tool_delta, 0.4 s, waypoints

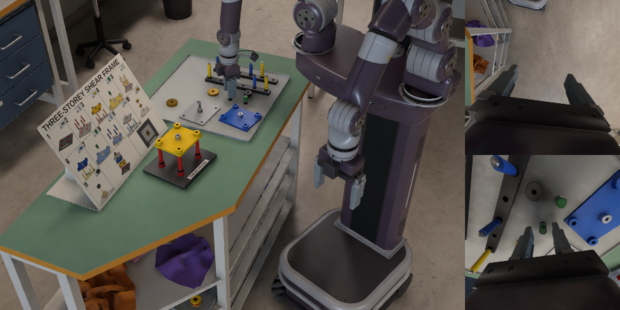R -33 1208 1774, 0 100 0, 30 0 -96, 38. L 228 996 1031, 0 100 0, 71 0 -70, 94. Base. Camera 2031, -1 65 76, 100 2 0

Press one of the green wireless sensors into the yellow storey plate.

R500499511500500499500 L500500500 B500500500
